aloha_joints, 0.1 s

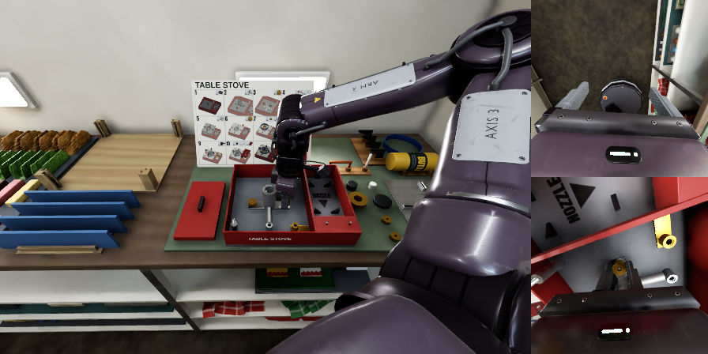R joints -36 125 21 114 -60 17 96, 425 -345 47, 1 0 -100, -65 76 0, 24. L joints 8 130 -13 117 -68 34 -19, 354 448 162, 0 0 -100, 71 -71 0, 110. Torso joints 621. Base. Head -36 43. Camera 121 -48 537, 59 -43 -68, -59 -81 0
[0.141, 2.275, -0.223, 2.039, -1.183, 0.592, -0.329, 1.00, -0.620, 2.182, 0.369, 1.998, -1.052, 0.298, 1.679, 0.21, 0.621, 0.000, 0.000, 0.000, -0.627, 0.751]

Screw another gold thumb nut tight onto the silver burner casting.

[0.142, 2.275, -0.224, 2.040, -1.183, 0.592, -0.329, 1.00, -0.650, 2.145, 0.421, 1.994, -1.098, 0.276, 2.124, 0.18, 0.621, 0.000, 0.000, 0.000, -0.627, 0.751]
